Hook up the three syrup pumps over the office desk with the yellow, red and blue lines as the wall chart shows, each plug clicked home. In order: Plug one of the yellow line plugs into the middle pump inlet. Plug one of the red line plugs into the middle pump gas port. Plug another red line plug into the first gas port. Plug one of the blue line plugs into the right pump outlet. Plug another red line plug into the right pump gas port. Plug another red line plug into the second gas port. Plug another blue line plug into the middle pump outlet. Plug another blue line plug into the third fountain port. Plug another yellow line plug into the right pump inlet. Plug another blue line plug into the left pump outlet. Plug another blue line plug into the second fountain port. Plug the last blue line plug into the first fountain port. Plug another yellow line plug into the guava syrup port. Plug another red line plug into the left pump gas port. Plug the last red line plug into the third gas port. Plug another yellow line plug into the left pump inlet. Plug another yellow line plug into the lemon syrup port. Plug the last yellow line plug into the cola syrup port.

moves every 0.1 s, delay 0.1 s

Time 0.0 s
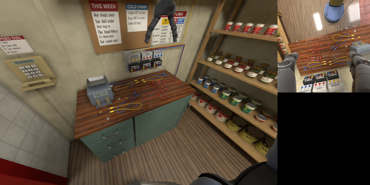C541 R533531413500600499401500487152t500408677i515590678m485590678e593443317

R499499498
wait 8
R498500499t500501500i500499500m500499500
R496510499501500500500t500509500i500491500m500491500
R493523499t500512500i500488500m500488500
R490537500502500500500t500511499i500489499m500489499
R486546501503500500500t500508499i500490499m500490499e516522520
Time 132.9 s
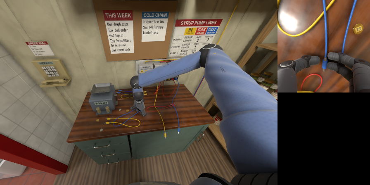C541 R501676384507599514443493582015t500481659i515518660m485518660e592543375

Rt500504500i500495500m500495500
Ri500495500m500499500
Rt500503500i500495500m500501500
Rt500498500i500495500
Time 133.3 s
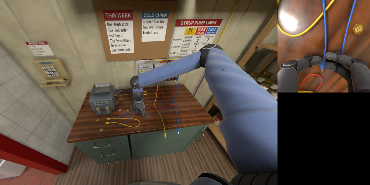C541 R501676383507599514443493582008t500484659i515513660m485516660e591543375

Ri500495500
Ri500495500
Ri500495500
Ri500495500
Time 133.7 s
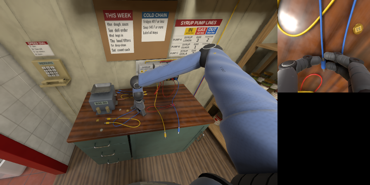C541 R501676383507599514443493582008t500481659i515508660m485517660e592543375

Ri500495500
Rt500504498i500499499m500498499
Rt500511494i500494496m500492496
Rt500518490i500489492m500486493
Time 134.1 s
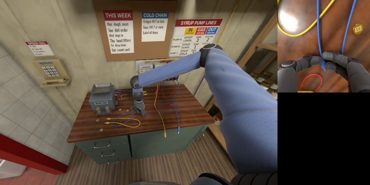C541 R501676383507599514443493582004t500483658i515506660m485516660e592543375

Rt500515491i500489493
R504496499t500513493i500490495m500489495
R515489497
R528480496500499500500
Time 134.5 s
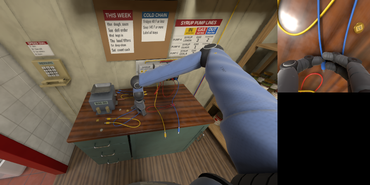C541 R505674383507599514443493582002t500485658i515505659m485515660e595542374

R540470495500497500500t500513492i500490494m500488494
R546461495500494500500i500489494e552476475
R544453496500493499500t500514492m500487494e551470472
R538448497499493499500t500516490i500487492m500486493e547469470
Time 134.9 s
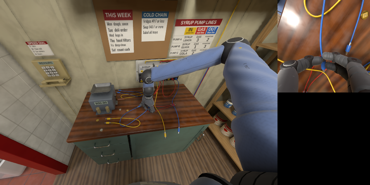C541 R520660382506599515438492578002t500485658i515505660m485515660e611535367

R532442499499493499500t500518489i500486491m500484492e543468469
R527439500499492499500t500519488i500485491m500483491e538470469
R524437502500492499500e533470469
R522437502500493499500e528472470
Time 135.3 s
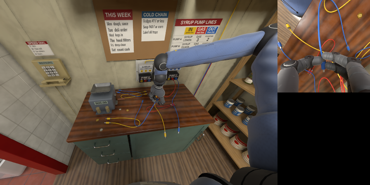C541 R534636382504599515430492571001t500486659i515504660m485515661e629521354

R520435502502493499500e527473469
R519436502506493499500e528476467
R518435502511492500500e531480463
R518435501514493500500e532484461
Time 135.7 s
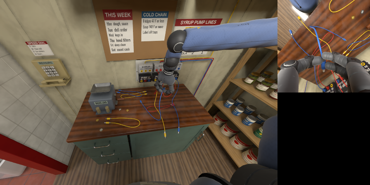C541 R545605384501597525422485560001t500486659i515504660m485514661e645506335

R518435501516493500500e532488460
R518436502517493500500e532494459
R519437503518493499500e532498459
R522439502518493499500e532502456
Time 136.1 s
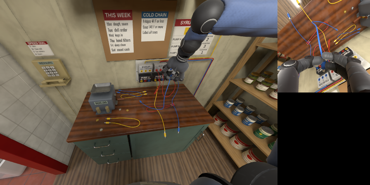C541 R553578386496587549416471546001t500486659i515504660m485514661e658502318

R525440502518493498500e534507454
R529441502518494498500e535516454
R531443502517494498500e534524456
R534444503515494497500e531527458
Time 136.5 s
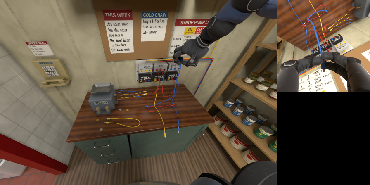C541 R564555388493574567412464530001t500486659i515504660m485515661e668504304

R536446503512495496500e526525462
R538448504508495496500e522523465
R540452505505495496500e518519467
R532472505504495495500e515519474
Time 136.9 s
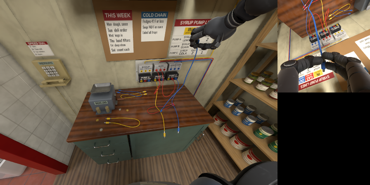C540 R580532391489564576408465517001t500486659i515504660m485515661e679512288

R508513503504495495500e512525486
R486548503503495495500e507526498
R478561505499495494500e502518507
R479561506494494494500e497509512
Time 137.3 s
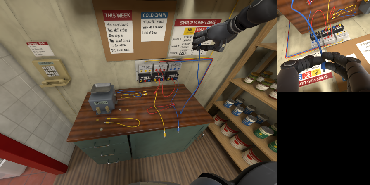C540 R581545394488563577404473508001t500486659i515504660m485514661e682520284

R483562508490494494500e496506515
R489562510487494494500e495505518
R494563514486493494500e494506520
R497561518484492496500e493505521
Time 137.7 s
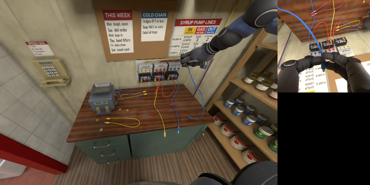C540 R577573399488576564402483502001t500486659i515504660m485514661e679519293

R499559522480492498500e490501525
R499558526478491500500e485501532
R497556531477490502500e479498539
R496553535479491503500
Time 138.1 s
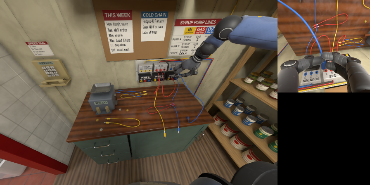C541 R576596408483591539401483495001t500486659i515504660m485514661e674518303

R495550540481492504500
R494548542485493505500
R493546543492494506500e472512541
R491545544498497507500e477518534
